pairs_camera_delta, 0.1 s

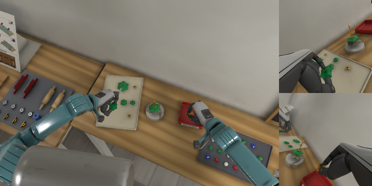R 197 81 1082, -25 16 95, -19 -98 11, 0, tips 15 38 124, 16 55 125, 6 45 63. L -111 60 1182, 26 50 83, -46 82 -35, 16, tips 17 -25 107, 17 -67 107, 6 -44 63. Base. Camera 2038, -7 -44 -89

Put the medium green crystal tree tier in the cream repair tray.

R: position x=+0 y=+0 z=+0 grip=+1 thumb thumb_x=+1 thumb_y=+9 thumb_z=-3 index index_x=+1 index_y=-8 index_z=-3 middle middle_x=+0 middle_y=+0 middle_z=+0 | L: position x=-14 y=+17 z=+28 rotation rx=-0.1 ry=-0.1 rz=-0.1 grip=-15 thumb thumb_x=+0 thumb_y=-5 thumb_z=-2 index index_x=+0 index_y=+6 index_z=-2 middle middle_x=+0 middle_y=+0 middle_z=+0
